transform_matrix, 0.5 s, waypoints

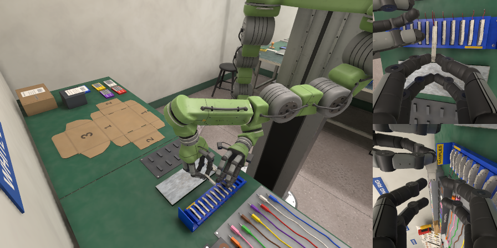R 507 43 98, 95 24 -21, -22 0 -98, 21, tips 18 -19 146, 18 18 146, -18 19 146, -18 -19 147. L 545 -26 98, -20 20 -96, 98 -1 -20, 1, tips 19 5 147, 18 -11 147, -18 -6 146, -18 5 146. Base. Camera 897 277 636, -55 -60 -59, -75 66 2
right matrix: 0.235 -0.216 0.948 0.507 -0.970 0.002 0.241 0.043 -0.054 -0.976 -0.210 0.098; gripper: 0.021; thumb: 0.018 -0.019 0.146; index: 0.018 0.018 0.146; middle: -0.018 0.019 0.146; ring: -0.018 -0.019 0.147
left matrix: 0.048 0.979 -0.199 0.545 0.980 -0.007 0.200 -0.026 0.194 -0.205 -0.959 0.098; gripper: 0.001; thumb: 0.019 0.005 0.147; index: 0.018 -0.011 0.147; middle: -0.018 -0.006 0.146; ring: -0.018 0.005 0.146
base: 0.000 0.000 0.000

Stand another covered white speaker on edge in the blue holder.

right matrix: 0.142 -0.247 0.958 0.452 -0.986 0.055 0.160 -0.066 -0.092 -0.967 -0.236 0.106; gripper: 0.022; thumb: 0.019 -0.019 0.146; index: 0.018 0.019 0.146; ring: -0.018 -0.019 0.146
left matrix: 0.048 0.979 -0.199 0.544 0.980 -0.007 0.200 -0.027 0.194 -0.204 -0.960 0.098; gripper: 0.000; thumb: 0.019 -0.007 0.141; index: 0.018 0.007 0.139; middle: -0.018 0.008 0.138; ring: -0.018 -0.009 0.139
